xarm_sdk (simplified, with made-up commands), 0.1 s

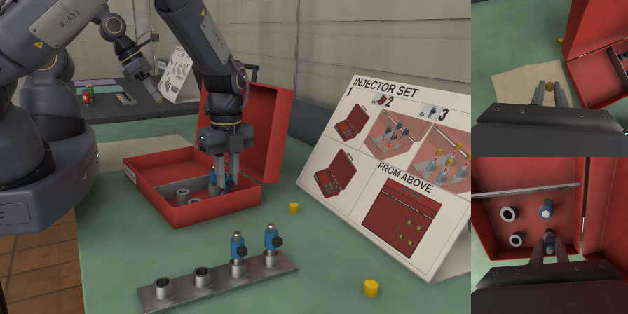R 470 -77 61, 0 0 -100, 93 36 0, 21. L 322 308 185, 50 -5 -87, -10 -100 0, 18. Base. Camera 364 -840 382, 15 93 -33, 99 -17 -1
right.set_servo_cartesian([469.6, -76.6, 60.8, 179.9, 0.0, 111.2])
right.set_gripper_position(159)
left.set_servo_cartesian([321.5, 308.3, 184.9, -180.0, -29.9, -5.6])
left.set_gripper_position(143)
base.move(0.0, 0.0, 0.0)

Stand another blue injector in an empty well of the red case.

right.set_servo_cartesian([469.5, -76.2, 56.2, 179.9, 0.0, 111.3])
right.set_gripper_position(82)
left.set_servo_cartesian([321.7, 308.5, 184.8, -179.9, -29.9, -5.6])
left.set_gripper_position(76)
base.move(-0.1, -0.1, 0.0)
